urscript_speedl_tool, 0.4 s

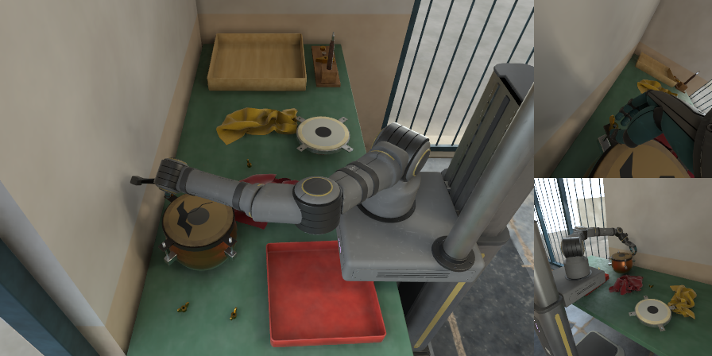R -258 781 695, -31 95 4, 13 0 99, 16, tips 13 25 104, 18 54 105, 3 53 105. Base. Camera 945, 0 73 69, 100 0 0

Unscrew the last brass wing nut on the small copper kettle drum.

speedl(in_tool([0.002, 0.000, -0.001, 0.04, -0.02, -0.11]), a=5)
rq_move(207)
set_thumb([0.000, 0.000, 0.000])
set_index([0.000, 0.000, 0.000])
set_middle([0.000, 0.000, 0.000])
set_base([0.000, 0.000, 0.000])
